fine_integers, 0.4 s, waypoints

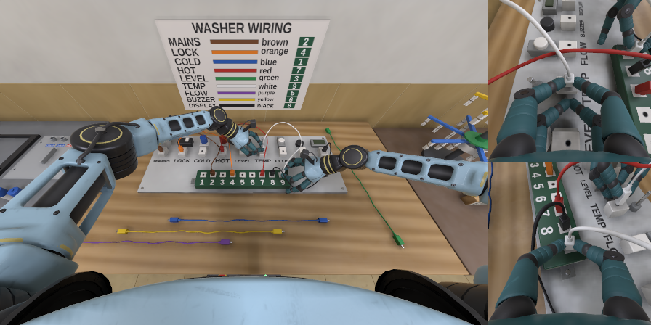R 438 -164 46, 20 66 -72, 97 -25 4, 7, tips 19 -12 131, 19 12 130, -19 54 133, -19 -57 132. L 561 -59 50, -1 -71 -70, -100 1 1, 7, tips 19 11 130, 19 -12 130, -19 -5 130, -19 5 130. Base. Camera 122 -1 562, 59 0 -81, -1 -100 0
43791,-16428,4593,-20235,-15943,-8472,749,1933,-1168,13054,1857,1201,12991,-1857,5442,13310,-1857,-5744,13227,56052,-5940,4988,17524,-17561,7232,696,1903,1071,13032,1857,-1245,12957,-1857,-498,12986,-1857,457,12998,0,0,0

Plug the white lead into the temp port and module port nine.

43821,-16440,3855,-20285,-15967,-8324,0,1888,391,12390,1857,-1460,11493,-1857,5460,13308,-1857,-5771,13221,56040,-6029,4129,17580,-17602,7088,0,1854,-990,12001,1757,2271,10522,-1857,2622,10642,-1857,-2655,10661,-3,12,0
